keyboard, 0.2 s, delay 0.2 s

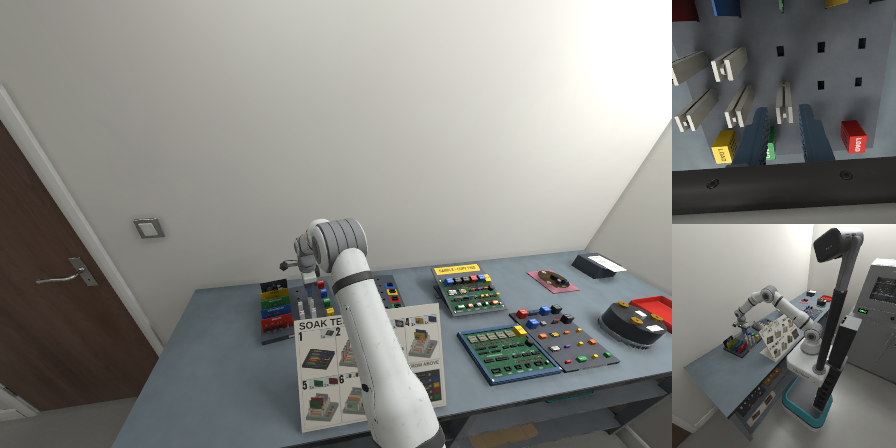R -109 686 663, 0 100 1, -28 0 96, 26. Base. Camera 791, 0 49 87, 100 0 0

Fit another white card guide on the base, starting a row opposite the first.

> f4
